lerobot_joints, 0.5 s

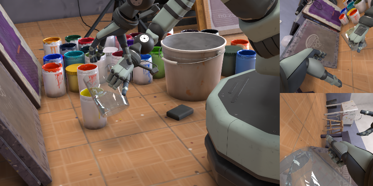R joints 102 1 18 72 -41 -6 -99, 576 68 201, 49 36 -79, -26 93 26, 0, tips 56 80 66, 19 38 54, 4 37 50, -11 35 44. L joints 151 34 37 125 47 4 -10, 479 195 365, 0 0 -100, -100 0 0, 81, tips 13 10 103, 18 -89 104, 3 -89 105, -11 -90 102. Torso joints 54. Camera -35 1045 710, 42 -81 -41, -90 -44 -4
{"right_j1.pos": 102.0, "right_j2.pos": 0.8, "right_j3.pos": 18.1, "right_j4.pos": 72.1, "right_j5.pos": -40.8, "right_j6.pos": -6.3, "right_j7.pos": -99.4, "right_grip.pos": 0, "right_thumb_x.pos": 55.8, "right_thumb_y.pos": 80.1, "right_thumb_z.pos": 66.4, "right_index_x.pos": 18.5, "right_index_y.pos": 38.2, "right_index_z.pos": 54.3, "right_middle_x.pos": 4.5, "right_middle_y.pos": 37.2, "right_middle_z.pos": 50.1, "right_ring_x.pos": -10.9, "right_ring_y.pos": 35.5, "right_ring_z.pos": 44.5, "left_j1.pos": 151.3, "left_j2.pos": 34.2, "left_j3.pos": 36.5, "left_j4.pos": 125.5, "left_j5.pos": 46.9, "left_j6.pos": 4.0, "left_j7.pos": -9.9, "left_grip.pos": 100, "left_thumb_x.pos": 12.6, "left_thumb_y.pos": 10.3, "left_thumb_z.pos": 103.3, "left_index_x.pos": 17.7, "left_index_y.pos": -89.0, "left_index_z.pos": 104.3, "left_middle_x.pos": 3.4, "left_middle_y.pos": -89.5, "left_middle_z.pos": 105.3, "left_ring_x.pos": -10.5, "left_ring_y.pos": -90.1, "left_ring_z.pos": 102.1, "t1.pos": 54.5}

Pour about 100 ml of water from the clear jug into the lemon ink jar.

{"right_j1.pos": 104.7, "right_j2.pos": -7.9, "right_j3.pos": 13.7, "right_j4.pos": 86.1, "right_j5.pos": -36.3, "right_j6.pos": 17.3, "right_j7.pos": -117.2, "right_grip.pos": 0, "right_thumb_x.pos": 54.3, "right_thumb_y.pos": 80.0, "right_thumb_z.pos": 66.5, "right_index_x.pos": 18.6, "right_index_y.pos": 39.3, "right_index_z.pos": 51.7, "right_middle_x.pos": 4.6, "right_middle_y.pos": 38.6, "right_middle_z.pos": 47.6, "right_ring_x.pos": -11.0, "right_ring_y.pos": 37.5, "right_ring_z.pos": 42.1, "left_j1.pos": 151.3, "left_j2.pos": 34.2, "left_j3.pos": 36.5, "left_j4.pos": 125.5, "left_j5.pos": 46.9, "left_j6.pos": 4.0, "left_j7.pos": -9.9, "left_grip.pos": 100, "left_thumb_x.pos": 12.6, "left_thumb_y.pos": 10.3, "left_thumb_z.pos": 103.3, "left_index_x.pos": 17.7, "left_index_y.pos": -89.0, "left_index_z.pos": 104.3, "left_middle_x.pos": 3.4, "left_middle_y.pos": -89.5, "left_middle_z.pos": 105.3, "left_ring_x.pos": -10.5, "left_ring_y.pos": -90.1, "left_ring_z.pos": 102.1, "t1.pos": 54.6}
